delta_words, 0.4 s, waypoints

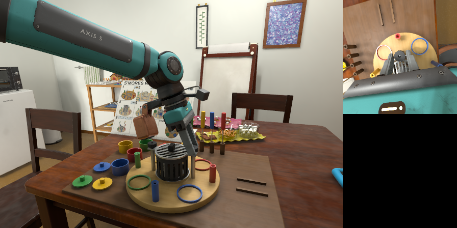R 53 232 487, 33 94 -11, -32 0 -95, 33. Camera 359, -1 27 96, 100 3 0

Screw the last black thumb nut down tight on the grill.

R right 3 up 1 tipaway 1 ccw 26 tipleft 16
